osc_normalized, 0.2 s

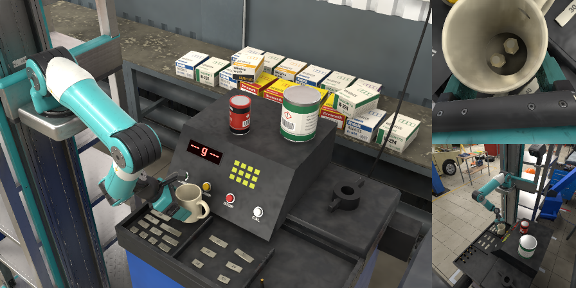R 517 37 65, 43 55 -71, 79 -62 0, 76. Camera 1184 -689 1021, -48 65 -59, 81 59 -1

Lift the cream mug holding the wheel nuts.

[-0.002, 0.000, 0.103, 0.000, 0.000, 0.000, -0.40]
